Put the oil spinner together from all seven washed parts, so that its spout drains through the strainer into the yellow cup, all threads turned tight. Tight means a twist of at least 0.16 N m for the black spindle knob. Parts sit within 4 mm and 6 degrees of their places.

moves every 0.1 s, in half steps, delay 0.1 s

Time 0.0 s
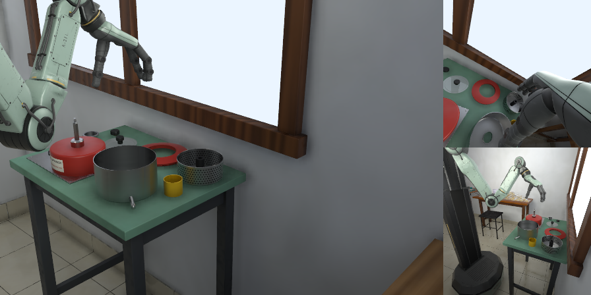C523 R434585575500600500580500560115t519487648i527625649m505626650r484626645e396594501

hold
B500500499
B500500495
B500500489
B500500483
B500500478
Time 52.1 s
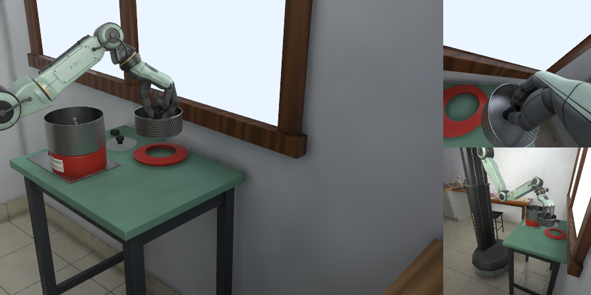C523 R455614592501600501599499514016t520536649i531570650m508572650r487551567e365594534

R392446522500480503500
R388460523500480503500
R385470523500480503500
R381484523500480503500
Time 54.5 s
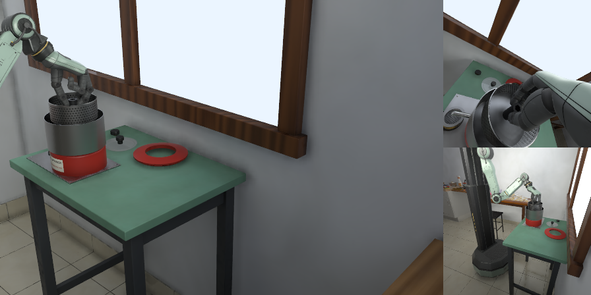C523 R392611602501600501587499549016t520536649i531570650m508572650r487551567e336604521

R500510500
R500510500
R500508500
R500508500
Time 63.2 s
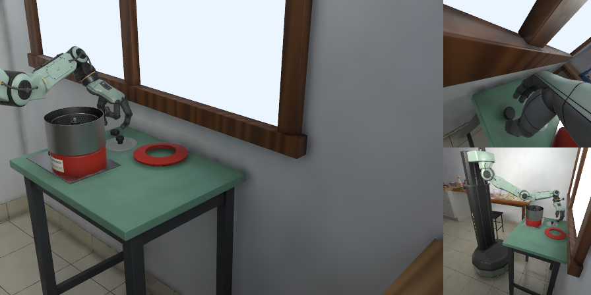C523 R407653670500600500598500478057t519518649i531594650m509594650r487548580e352598589

hold
hold
hold
R499510498t500502500i500499500m500499500
R499518498497500500500t500505500i500496500m500495500
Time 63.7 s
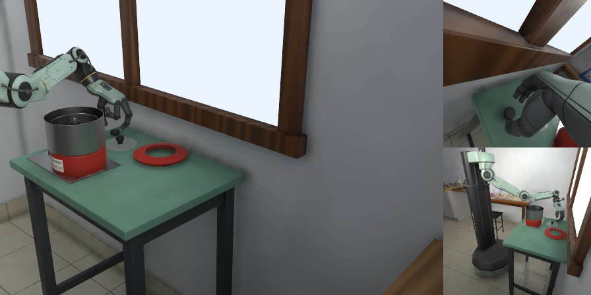C523 R407653670500600500598500478057t519518649i531594650m509594650r487548580e352599589

R499522498t500506500i500495500
R500522500t500505500i500495500m500495500
R500522500t500505500i500495500m500494500
R500516500t500505500i500495500
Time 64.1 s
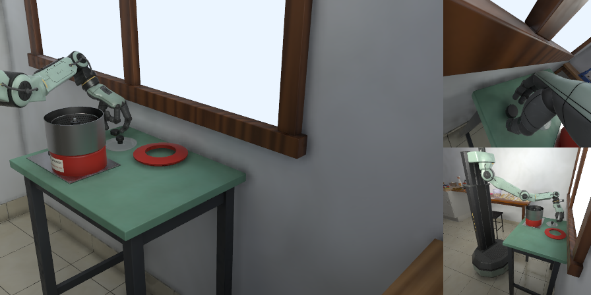C523 R406657669500600499598500478046t519523649i531589650m508589650r487548580e352599590

R500510500i500495500m500494500
R500508500t500505500i500495500m500494500
Rt500505500i500495500m500494500
Rt500505500i500495500m500494500
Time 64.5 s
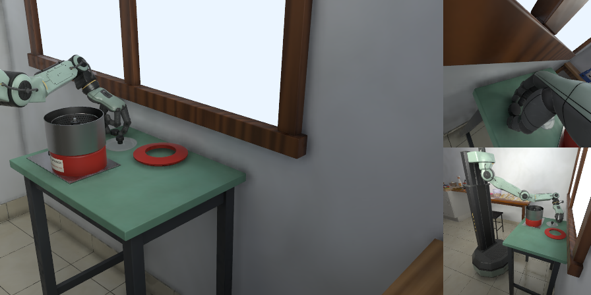C523 R406660669500600499598500478035t520528649i531583650m508582650r487548580e352598590

Rt500506500i500495500m500494500
Rt500501500i500495500m500499500
Rt500503499i500499500m500498499
Rt500509498i499497499m499495498r500500499
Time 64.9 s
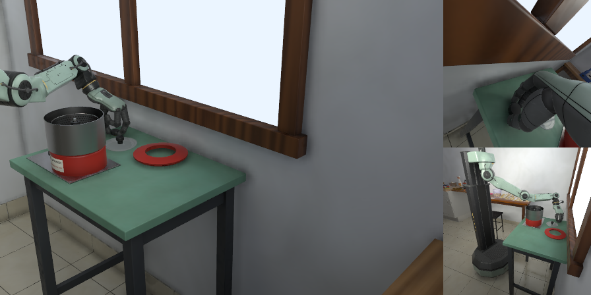C523 R406660670500600499598500478028t520531650i531578650m509578651r487548580e352598590

Rt501515496i499496498m499493497r500500496
Rt501514497
Ri500495499r500500496
Rm500493498r500500497
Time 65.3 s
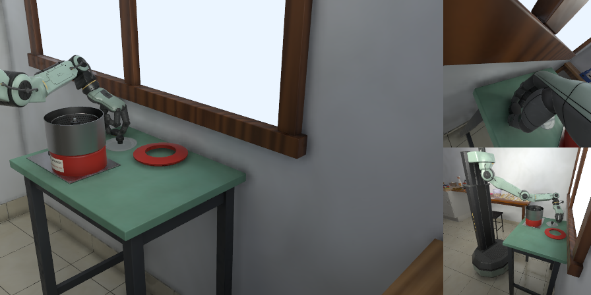C523 R406660669500600499598500478026t519532649i531578650m508577650r487548577e352598590

Rr500500497
R500494500r500501497e500498497
R500482500r500501497e500486497
R500468500e499472498
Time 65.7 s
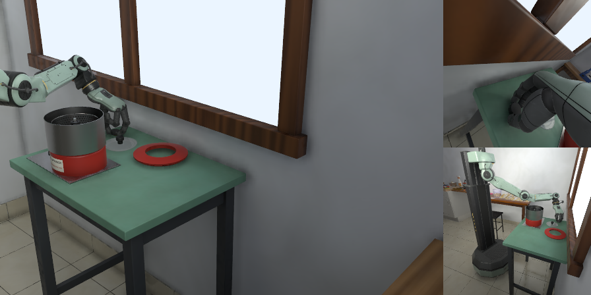C523 R406659669500600499598500478026t519532649i531577650m508577650r487549573e352598590

R499456498r500501497e499466498
R499454498e499464498
R500458500e499464498
R501464502i499494498r500501498e500464500
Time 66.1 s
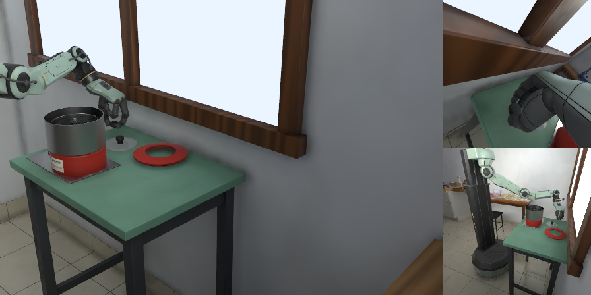C523 R406651669500600499598500478026t519532649i531577650m508577650r487550569e352592589

R500468500e500466500
R500466500e500466497
R500466500e500466497
R500466500e499466498
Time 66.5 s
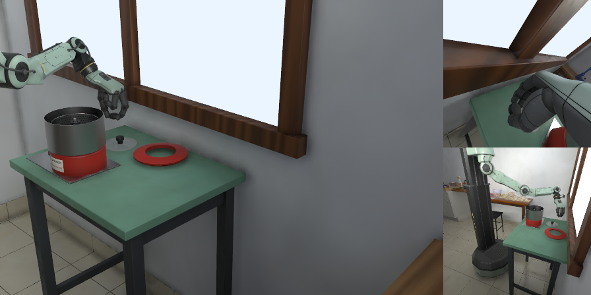C523 R406643669500600499598500478026t519532649i531577650m508577650r486551568e352584590

R500466500e500466497
R500466500e500466497
R500468500e500466497
R500468500e500466497
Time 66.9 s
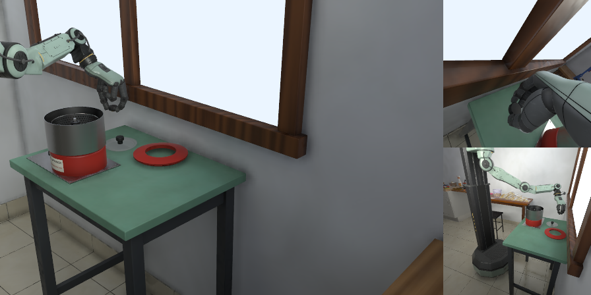C523 R406635669500600499598500478026t519532649i531577650m508577650r486551567e352576590

R500466500e500466497
R500466500e500466497
R500466500e500466497
R500466500e500466497
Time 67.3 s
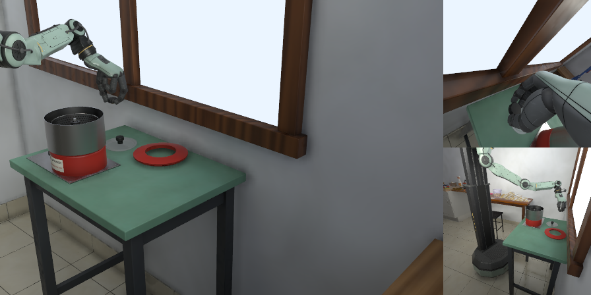C523 R406628669500600499598500478026t519532649i531577650m508577650r486551567e352569590

R500472500e500466497
R500484500e500470497
Re499484498
hold
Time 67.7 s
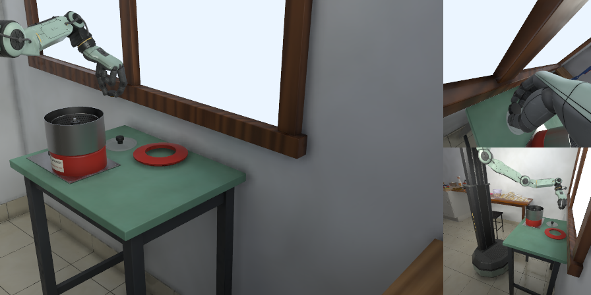C523 R406622670500600499598500478026t519532649i531577650m508577650r486551567e352562590

hold
hold
hold
R496492481
